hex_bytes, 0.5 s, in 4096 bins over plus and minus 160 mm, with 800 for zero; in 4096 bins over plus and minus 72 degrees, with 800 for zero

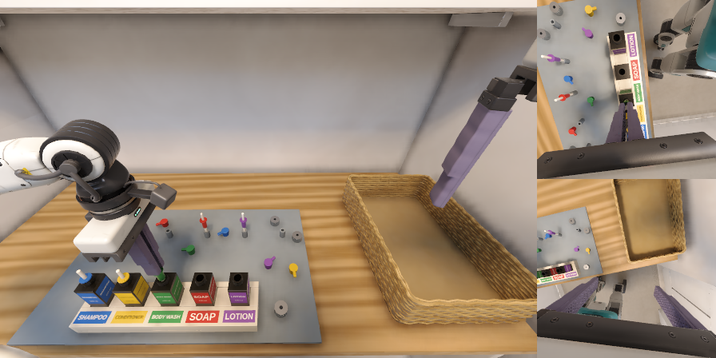R 277 170 169, 0 100 0, 94 0 -34, 128. L -225 385 224, 0 100 0, 0 0 -100, 5. Base. Head 20 37. Camera 562, 0 60 80, 100 0 0

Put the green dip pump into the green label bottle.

80080080080080080000080080093B800800800FF7800800800800800
